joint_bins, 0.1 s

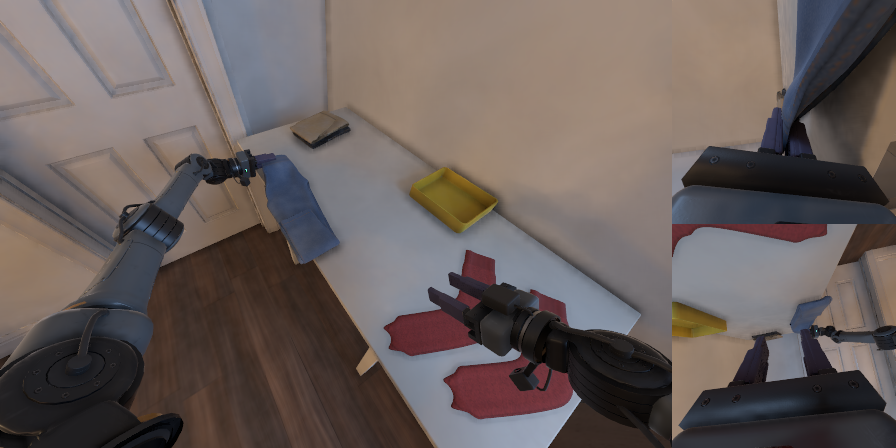R joints 87 49 -78 121 -44 3 92, 476 -5 172, 24 78 -57, -95 30 0, 46. L joints 43 62 -25 28 -43 47 109, 614 703 55, 95 -29 -12, -4 27 -96, 10. Torso joints 282. Base. Head 40 52. Camera 217 48 579, 47 40 -79, 64 -77 0

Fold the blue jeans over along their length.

128 128 128 128 128 128 128 125 114 129 149 142 125 119 116 16 128 128 128 128 128 128
